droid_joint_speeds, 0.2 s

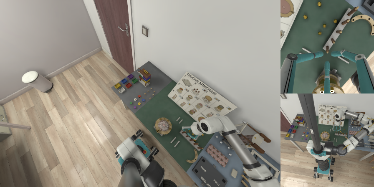R joints 118 49 -107 114 -78 84 61, 448 -143 925, 0 1 -100, -100 -3 0, 26, tips 0 -20 200, 17 10 200, -17 9 200. Torso joints 269. Base. Camera 114 39 1773, 30 33 -89, 74 -68 -1

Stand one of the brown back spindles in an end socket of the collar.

[-0.06, 0.01, -0.03, -0.02, -0.05, -0.04, 0.03, 0.85, 0.000, 0.000, 0.000, 0.000, 0.000, 0.000, 0.000, 0.000, 0.000, 0.000, 0.000, 0.000, 0.00]
